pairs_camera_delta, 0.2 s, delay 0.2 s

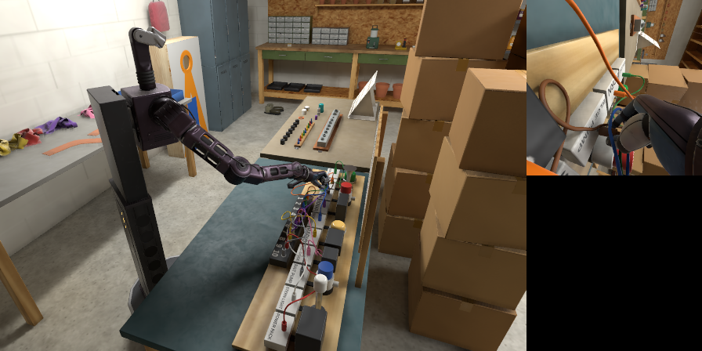R 287 62 1427, 71 70 4, 45 -49 75, 0, tips 7 31 104, 13 50 106, 5 38 52, -9 36 47, -18 35 43. Base. Camera 838, -2 -87 -50

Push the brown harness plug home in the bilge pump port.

position x=-2 y=+15 z=+0 rotation rx=+0.2 ry=-0.2 rz=+0.4 grip=-1 thumb thumb_x=+8 thumb_y=+23 thumb_z=-10 index index_x=+5 index_y=-25 index_z=-12 middle middle_x=+0 middle_y=+0 middle_z=+0 ring ring_x=+0 ring_y=+0 ring_z=+0 little little_x=+1 little_y=-1 little_z=+1 | base forward=+0 left=+0 turn_left=+0.0
